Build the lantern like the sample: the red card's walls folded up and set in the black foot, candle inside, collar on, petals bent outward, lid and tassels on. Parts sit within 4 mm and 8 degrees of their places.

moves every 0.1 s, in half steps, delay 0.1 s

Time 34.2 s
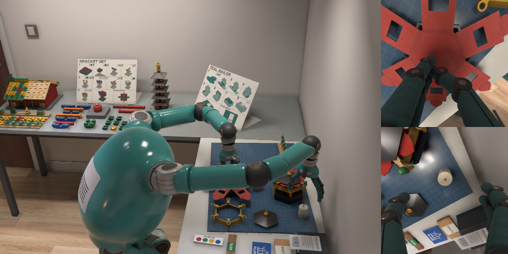C530 R612777597500600501583500445124t500427646i512569648m488569648e553720550 L535790645500600500410500456000t500480640i512477657m488477657e507742714

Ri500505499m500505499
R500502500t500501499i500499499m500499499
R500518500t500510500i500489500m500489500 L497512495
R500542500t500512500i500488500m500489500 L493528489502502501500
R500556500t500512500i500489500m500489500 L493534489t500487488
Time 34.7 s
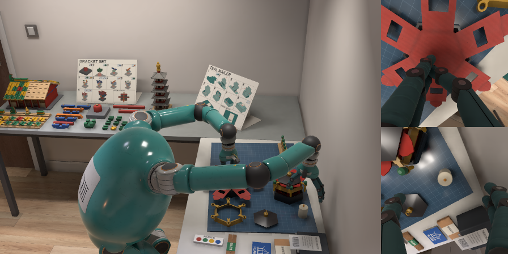C530 R612779597500600501583500445118t500431646i512566647m488566647e554722549 L535791645500600500410500456000t500480640i512477657m488477657e507743714

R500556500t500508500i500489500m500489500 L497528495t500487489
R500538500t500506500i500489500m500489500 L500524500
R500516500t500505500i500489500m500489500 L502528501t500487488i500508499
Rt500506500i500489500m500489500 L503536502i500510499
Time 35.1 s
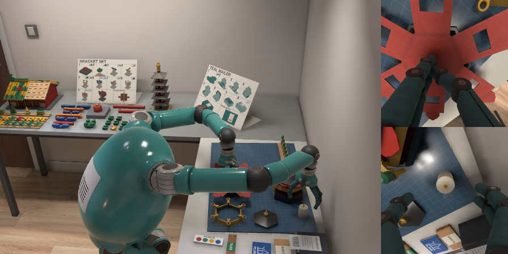C530 R612789597500600501583500445093t500442646i512553647m488553647e554725549 L535795644501600501410502457000t500480640i512478657m488478657e507745713

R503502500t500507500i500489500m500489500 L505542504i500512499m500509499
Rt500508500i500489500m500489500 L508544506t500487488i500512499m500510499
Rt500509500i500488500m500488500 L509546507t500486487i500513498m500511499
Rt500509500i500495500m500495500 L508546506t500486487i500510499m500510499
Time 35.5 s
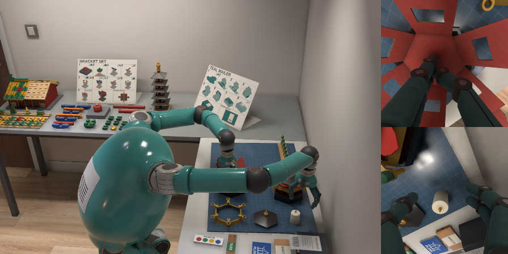C530 R612789597500600501583500445073t500450646i512540647m488540647e554725549 L535797644503600501410503457000t500482641i512481657m488482657e507746713

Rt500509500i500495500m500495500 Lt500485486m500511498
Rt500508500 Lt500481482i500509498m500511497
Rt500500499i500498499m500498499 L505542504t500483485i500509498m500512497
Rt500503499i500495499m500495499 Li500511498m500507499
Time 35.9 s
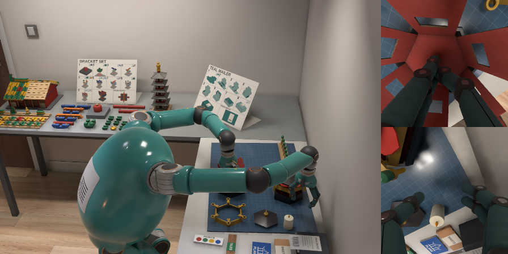C530 R612789597500600501583500445057t500460646i512534647m488534647e554725549 L536798644503600501410503456000t500485642i512484657m488485657e507746713

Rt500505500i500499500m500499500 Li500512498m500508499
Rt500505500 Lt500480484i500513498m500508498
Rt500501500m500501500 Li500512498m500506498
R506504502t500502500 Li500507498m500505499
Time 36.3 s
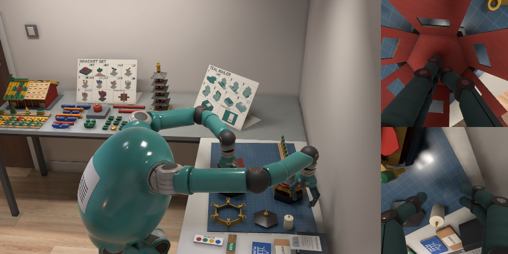C530 R612789597500600501583500445051t500464646i512532647m488533647e554725549 L536798645503600502410504456000t500485642i512486657m488486657e507746713

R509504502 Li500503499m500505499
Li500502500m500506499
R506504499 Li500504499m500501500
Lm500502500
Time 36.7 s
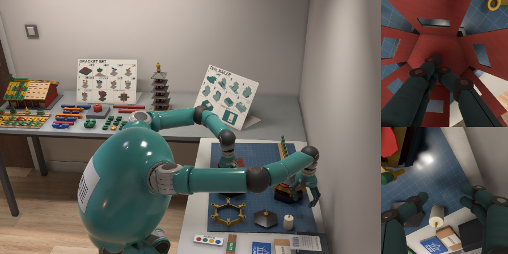C530 R612789597500600501583500445050t500465646i512533647m488533646e554725550 L536798645504600501410504456000t500483641i512484657m488485657e507746713

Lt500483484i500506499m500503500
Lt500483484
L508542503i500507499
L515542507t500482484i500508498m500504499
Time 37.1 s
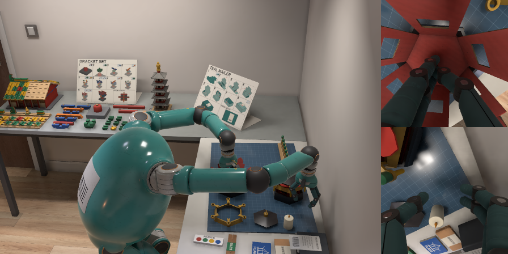C530 R612789597500600501583500445050t500466646i512533647m488533646e554725550 L536798645503600501410504456000t500483641i512485657m488486657e507746713

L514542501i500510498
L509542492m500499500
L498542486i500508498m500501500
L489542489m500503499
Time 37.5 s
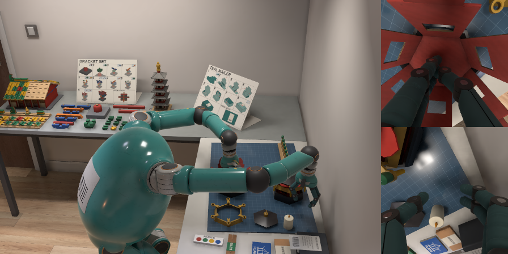C530 R612789597500600501583500445050t500466646i512533647m488533646e554725550 L538798644503600502410504456000t500482640i512486657m488485657e507746712

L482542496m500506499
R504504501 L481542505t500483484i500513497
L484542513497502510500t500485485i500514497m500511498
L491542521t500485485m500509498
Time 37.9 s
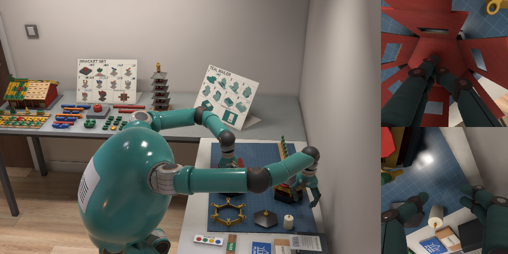C530 R613789596500600501583500445050t500466646i512533647m488533646e554726550 L536798644505600501410505457000t500480639i512483657m488481657e507747713

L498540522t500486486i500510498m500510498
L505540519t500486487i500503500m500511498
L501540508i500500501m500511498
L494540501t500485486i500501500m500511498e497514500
